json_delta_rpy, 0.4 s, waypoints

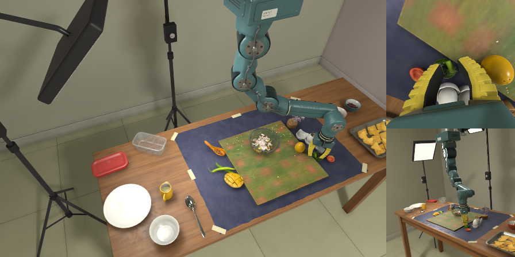R -220 -323 29, 0 0 -100, 63 78 1, 30. Base. Camera -692 508 1070, 61 -25 -75, -38 -92 0

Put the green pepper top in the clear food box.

{"arm": {"position": {"x": -0.4, "y": -0.2, "z": -1.8}, "rotation": {"roll": -0.1, "pitch": 0.1, "yaw": 0.0}, "grip": 0.07}, "base": {"forward": 0.0, "left": 0.1, "turn_left": 0.0}}
